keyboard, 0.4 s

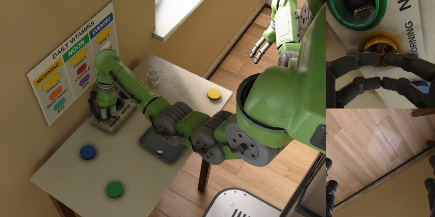R 450 1152 1158, 0 100 0, -93 0 -38, 126, tips 18 -74 147, 18 74 147, -18 74 147, -18 -74 147. L -223 1106 798, -20 97 -13, 56 0 -83, 4, tips 18 11 130, 18 -9 131, -18 -6 131, -18 9 131. Base. Camera 1144, 0 80 60, 100 0 0

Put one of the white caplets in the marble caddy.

L> d2 r6 s1 z12 thumb 0 5 0 index 0 -7 0 middle 0 -11 0 ring 0 8 0
